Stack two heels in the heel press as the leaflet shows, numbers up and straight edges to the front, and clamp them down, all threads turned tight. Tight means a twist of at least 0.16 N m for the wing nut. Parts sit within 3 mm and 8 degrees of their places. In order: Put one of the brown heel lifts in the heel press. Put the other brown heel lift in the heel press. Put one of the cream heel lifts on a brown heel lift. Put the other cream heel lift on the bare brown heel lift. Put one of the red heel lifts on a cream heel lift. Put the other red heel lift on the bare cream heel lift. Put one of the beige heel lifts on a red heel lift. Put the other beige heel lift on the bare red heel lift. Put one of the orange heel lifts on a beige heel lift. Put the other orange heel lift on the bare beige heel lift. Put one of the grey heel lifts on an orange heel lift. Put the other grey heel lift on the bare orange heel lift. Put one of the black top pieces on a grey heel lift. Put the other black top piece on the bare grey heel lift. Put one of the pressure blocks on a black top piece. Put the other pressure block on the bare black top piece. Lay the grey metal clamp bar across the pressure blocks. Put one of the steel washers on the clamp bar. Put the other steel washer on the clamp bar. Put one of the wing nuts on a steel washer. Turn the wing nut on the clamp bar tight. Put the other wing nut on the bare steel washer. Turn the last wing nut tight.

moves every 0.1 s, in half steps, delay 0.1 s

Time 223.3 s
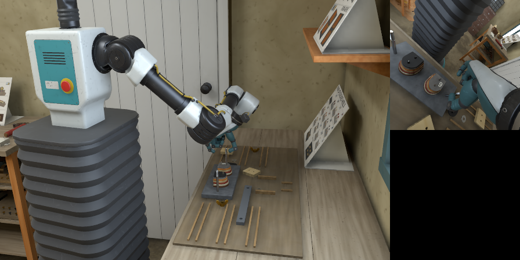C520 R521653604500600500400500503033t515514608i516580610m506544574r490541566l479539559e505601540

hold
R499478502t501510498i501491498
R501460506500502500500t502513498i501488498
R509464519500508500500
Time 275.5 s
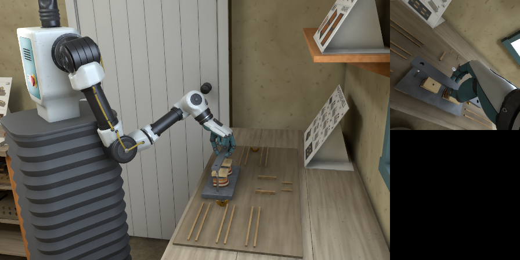C520 R521644584499600495597500477020t516529624i523564625m506564625r489543556l478542551e431625557

R497498500
R497500500
R497500500
R497500500
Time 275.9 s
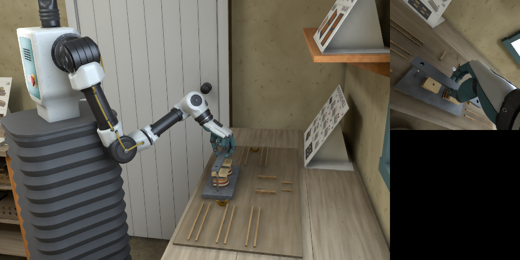C520 R521645584499600495597500477020t516529624i523564625m506564625r489543556l478542551e430625557

R497502500
R497504500t501524492
R497508500
hold
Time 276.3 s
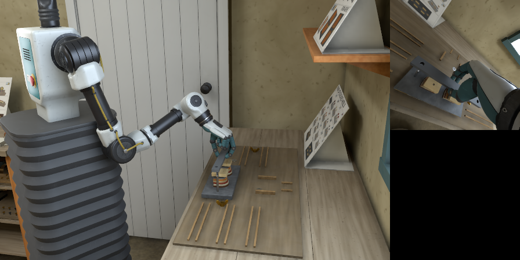C520 R521646584500600495597499477020t516529624i523564625m506564625r489543556l478542551e430625557

hold
R497500500
R496494499
R497484500499498502500
R497478500500496500500
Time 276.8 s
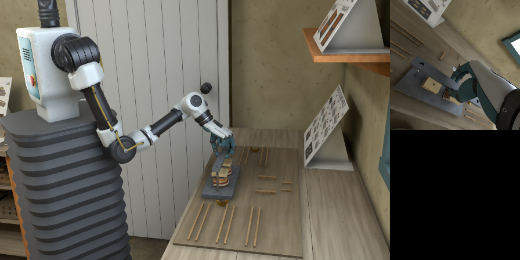C520 R520646584499600495597500477020t515529624i523564625m506564625r489543556l478542551e430625557

R499480502501496498500
R497492500500496500500
hold
hold
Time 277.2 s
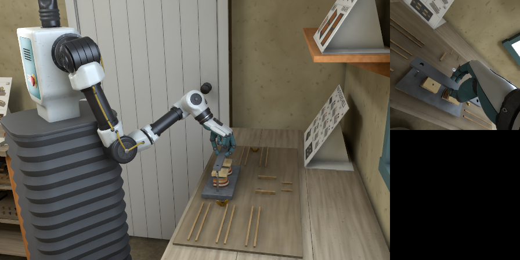C520 R521644584499600495598500480020t515529624i523564625m506564625r489543556l478542551e431625556

hold
hold
hold
hold
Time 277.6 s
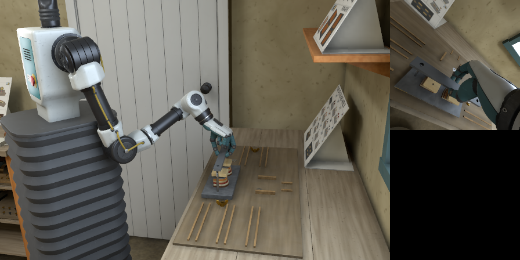C520 R521644584499600495598500480020t515529624i523564625m506564625r489543556l478542551e431625556

hold
R497494500
hold
R497494500498502499500
R496494502498504499500
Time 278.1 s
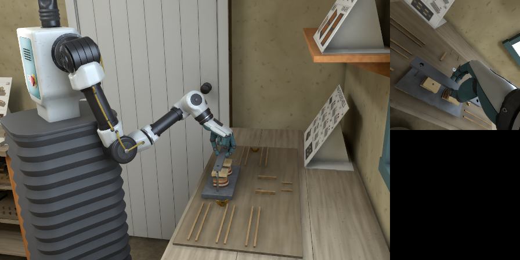C520 R521644584499600495598500480020t515529624i523564625m506564625r489543556l478542551e431625556

hold
hold
R499496502
R499500502
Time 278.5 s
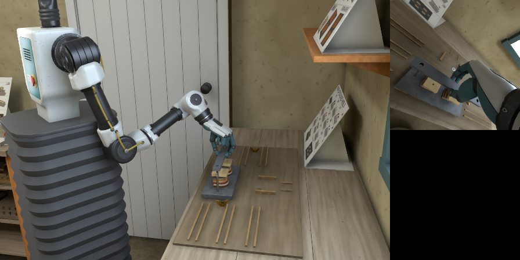C520 R520644584499600495598500478020t515529624i523564625m506564625r489543556l478542551e430625557

R497500500
R497500500
R497500500
R497502500
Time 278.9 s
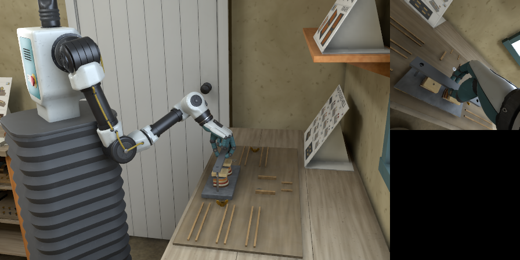C520 R521646584499600495598500478020t515529624i523564625m506564625r489543556l478542551e430625557

R497502500
R497500500
hold
R497494500
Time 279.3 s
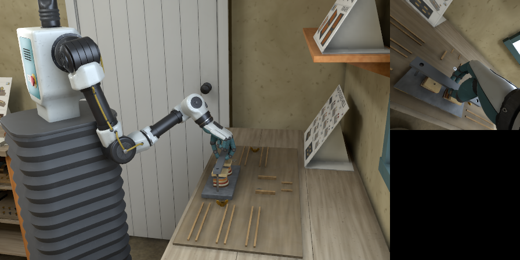C520 R521647584499600495598500478020t515529624i523564625m506564625r489543556l478542551e430625557

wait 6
R496500499
R496508499
R497512500
R499510502
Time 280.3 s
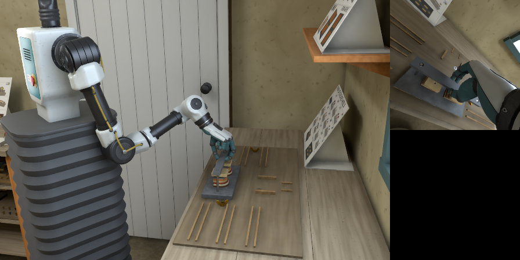C520 R520649584499600495598500478020t515529624i523564625m506564625r489543556l478542551e429625556

R497508500
R496506502
R496502502
R497498500
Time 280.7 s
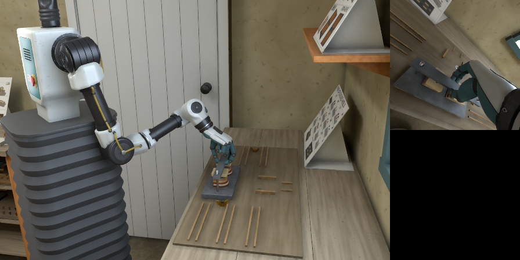C520 R520652584499600495598500478020t515529624i523564625m506564625r489543556l478542551e428625556

hold
hold
hold
R499496502t501513496i499494498m500494497
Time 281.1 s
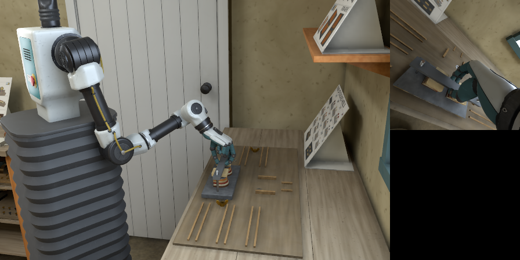C520 R520653584499600495598500478020t515529624i523564625m506564625r489543556l478542551e428625556

Rt499500500i500499500m500499500
Rt500498500i500502500m500502500
Rt500496500i500504500m500504500
Rt500494500i500508500m500507500r500499502l500499501
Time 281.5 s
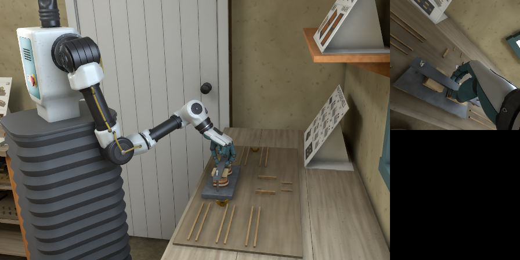C520 R521653584499600495598500478025t515526624i523566626m506566625r489543556l478542551e428625556

Ri500506500r501497503l501498505
R497498500r500498506l500499504
Rt500499500r500499504l501498504
R497496500r500500503l501499504
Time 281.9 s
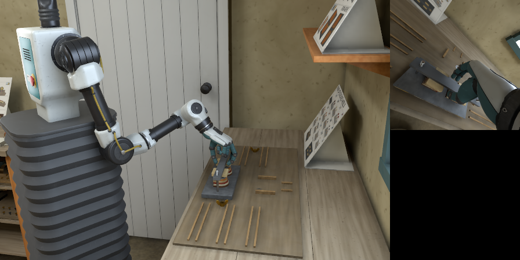C520 R520653584499600495598500478036t515521624i523572625m506572625r490540559l478540554e428625556

R497494500r500500502l501499504
R497490500r500500502
R499482502r500500502
R499472502r500500502l500500501
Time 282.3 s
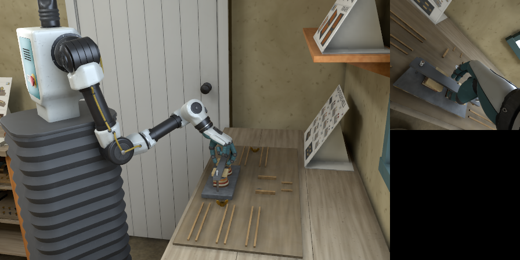C520 R520652584499600495598500478037t515521624i523572625m506572625r490540563l479539559e428625556

R499462502503500500500r500500502
R497458500506500499500
R498454499508500499500
R498464499
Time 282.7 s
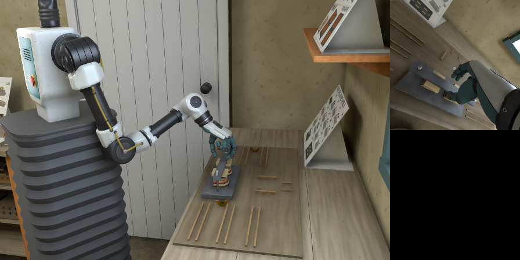C520 R520645584499600497598500478037t515521624i523572625m506572625r490540565l478539559e430625556

R497482500503500500500
hold
hold
R499496502
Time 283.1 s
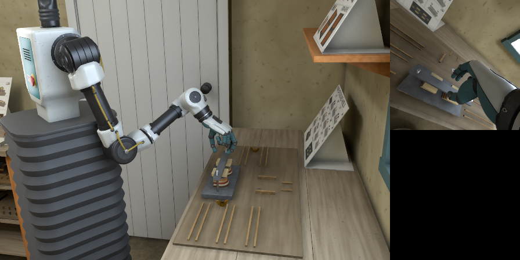C520 R520641584500600500598500478037t515521624i523572625m506572625r490540566l478539560e431625555

hold
hold
R499498502
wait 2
R499496502
Rt500497501i499505501m499496498
Rt500487502i497516502m499483487
Rt501476500i496526500m499473469
Rt501473498i495525498m500477460
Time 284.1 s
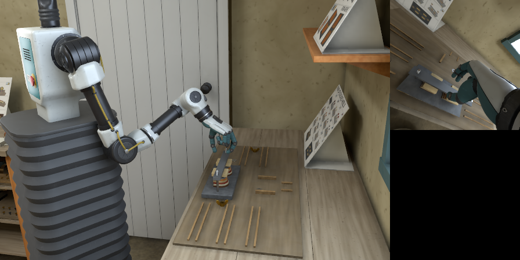C520 R521641584500600500598500478041t514516626i522579627m506566621r490540566l478539560e431625555

Rt500479497i494517496m501489467
Rm501497483
Rt500496499i498503499m501499493
Rm500500495
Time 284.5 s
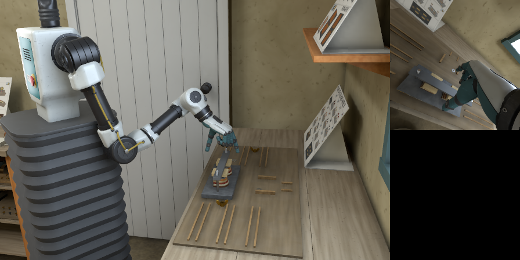C520 R521641584500600500598500478070t515489623i516605624m506543579r490540566l478539560e431625555

hold
R499498504500498500500t500505502i500494502m500501498
R503498519500490500500t500512502i500488502
R510496541500478500500t500512501i500488501
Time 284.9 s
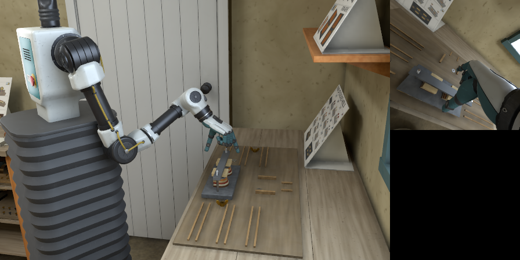C520 R521641584500600500598500479070t515488623i515605624m506543574r490540566l478539560e432624555

R518496569500462500500t500511500i500489496
R526496589500448500500t500507500i500490490
R530498607501438498500i501487483
R534502619501430498500t500501497i501489486
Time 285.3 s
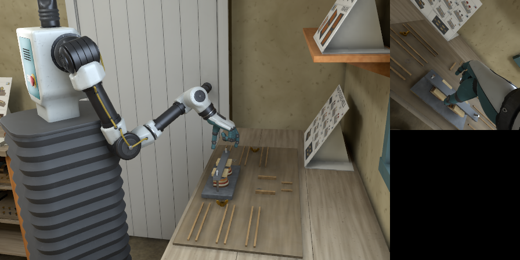C520 R524641597499600500600501504046t515504626i515587621m506544574r490540566l478539560e434623562

R534514622501428498500t500505493i501490492
R533532616501432498500t501510485i501490498
R526556599501442498500t500510484i500495500
R520572583503452500500t501509488i501495500
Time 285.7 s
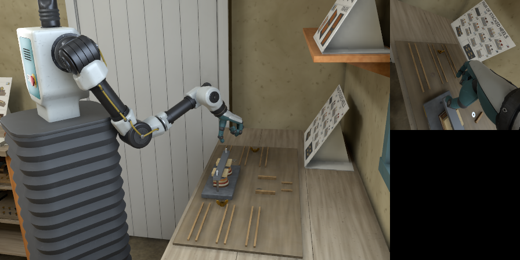C520 R533646624500600499583500556029t516513615i517570608m506544574r490540566l478539560e446614576

R513576555502466501500t501510495i500497500
R507570532501480498500t501510498
R502556514501490498500t500503499i501495498m500500499l501500499
R498540506t500499500i500499500m500500501l501500500
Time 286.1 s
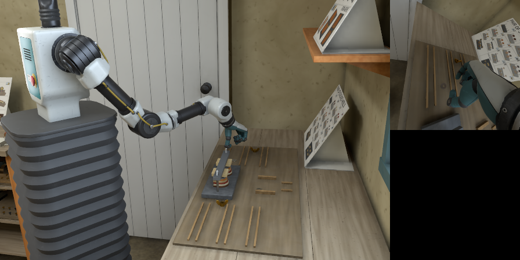C520 R536660635500600500569500572018t517523606i517567608m506544574r490540566l478539560e450610580

R499520502t501502500i500501500m500500501
hold
Rt500502500i500499500m500500499
Rt500506498i501492498m500500497r500501498l500501498
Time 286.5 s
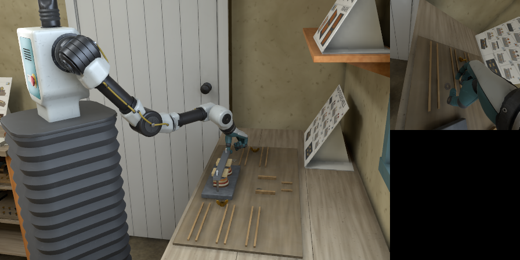C520 R536666636500600500568500574015t517525606i517567607m506544575r490540566l479539559e451610580

Rt500501500i500500501m500500499r500500501l500501500
Rm500500501r500500501l500500501
Ri499505501
R496496499
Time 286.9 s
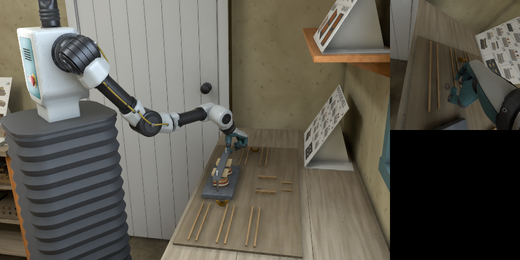C520 R536666636500600500568500573011t517528606i518565608m506543573r490540566l479539559e451610580

hold
hold
hold
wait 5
R497520500
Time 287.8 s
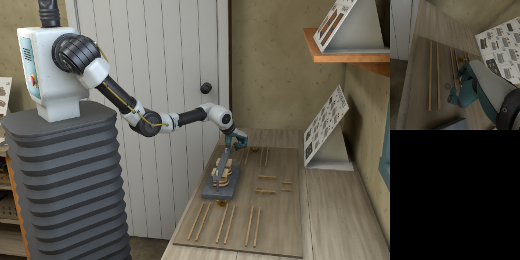C520 R536666635500600500568500573013t517527606i517567608m506543574r490540566l479539560e451610580

R499540502
R500544500
R500532500
R497522500
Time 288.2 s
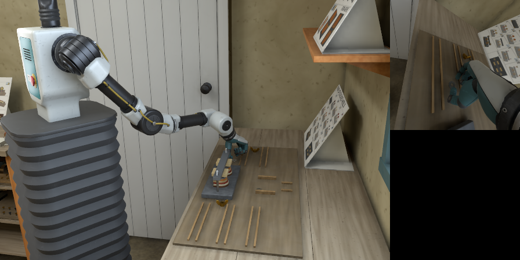C520 R536675636500600500568500573013t517527606i517567608m506543574r490540566l479539560e452608581

R497508500
hold
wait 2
Rt500505500i501495500
hold
